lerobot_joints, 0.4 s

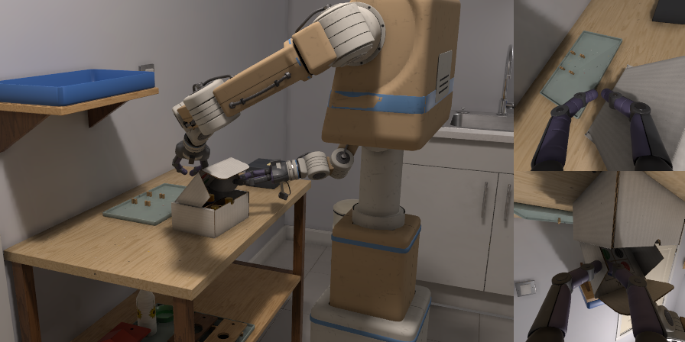R joints 29 26 -102 79 54 -11 -42, 443 -91 113, 86 48 -17, -49 87 0, 0, tips 0 -3 144, 0 10 147. L joints 60 14 -78 66 -31 -20 145, 550 7 150, 49 -51 -71, -83 -53 -18, 4, tips 0 11 146, 0 -10 146. Torso joints 649. Base. Camera -294 1259 574, 43 -86 -27, -89 -45 0
{"right_j1.pos": 29.2, "right_j2.pos": 25.9, "right_j3.pos": -102.3, "right_j4.pos": 78.7, "right_j5.pos": 54.5, "right_j6.pos": -11.3, "right_j7.pos": -42.0, "right_grip.pos": 0, "right_thumb_x.pos": 0.0, "right_thumb_y.pos": -3.4, "right_thumb_z.pos": 144.0, "right_index_x.pos": 0.0, "right_index_y.pos": 9.8, "right_index_z.pos": 147.1, "left_j1.pos": 59.6, "left_j2.pos": 13.5, "left_j3.pos": -78.3, "left_j4.pos": 66.5, "left_j5.pos": -31.4, "left_j6.pos": -20.3, "left_j7.pos": 144.5, "left_grip.pos": 3, "left_thumb_x.pos": 0.0, "left_thumb_y.pos": 10.9, "left_thumb_z.pos": 146.5, "left_index_x.pos": 0.0, "left_index_y.pos": -9.8, "left_index_z.pos": 146.2, "t1.pos": 649.4, "forward.pos": 0.0, "left.pos": 0.0, "turn_left.pos": 0.0}

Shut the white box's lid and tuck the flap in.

{"right_j1.pos": 29.3, "right_j2.pos": 25.8, "right_j3.pos": -102.4, "right_j4.pos": 78.6, "right_j5.pos": 53.9, "right_j6.pos": -11.2, "right_j7.pos": -41.7, "right_grip.pos": 0, "right_thumb_x.pos": 0.0, "right_thumb_y.pos": 2.1, "right_thumb_z.pos": 142.0, "right_index_x.pos": 0.0, "right_index_y.pos": -9.2, "right_index_z.pos": 135.6, "left_j1.pos": 58.3, "left_j2.pos": 11.7, "left_j3.pos": -78.7, "left_j4.pos": 66.4, "left_j5.pos": -30.1, "left_j6.pos": -22.2, "left_j7.pos": 144.2, "left_grip.pos": 3, "left_thumb_x.pos": 0.0, "left_thumb_y.pos": 10.8, "left_thumb_z.pos": 146.5, "left_index_x.pos": 0.0, "left_index_y.pos": -9.7, "left_index_z.pos": 146.3, "t1.pos": 649.4, "forward.pos": 0.1, "left.pos": 0.0, "turn_left.pos": 0.0}
